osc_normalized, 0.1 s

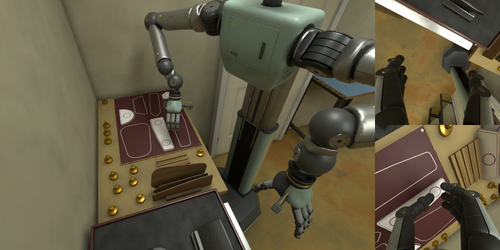R 321 -216 964, 25 25 -94, 67 66 35, 13, tips 0 -16 145, 23 15 146, 0 15 146, -23 15 146. L 379 381 1116, -1 0 -100, 0 -100 0, 126, tips 0 76 145, 23 -74 147, 0 -74 147, -23 -74 147. Base. Camera 758 417 1676, -47 -57 -67, -78 63 2

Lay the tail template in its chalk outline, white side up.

[0.085, 0.148, -0.004, 0.023, -0.021, 0.096, 0.83, 0.000, -0.023, 0.013, 0.000, 0.000, 0.000, 0.000, 0.000, 0.000, 0.000, 0.000, 0.000, 0.002, 0.002, -0.001, 0.000, 0.000, 0.000, -1.00, 0.000, 0.000, 0.000, 0.000, 0.000, 0.000, 0.000, 0.000, 0.000, 0.000, 0.000, 0.000, 0.000, 0.000, 0.000]
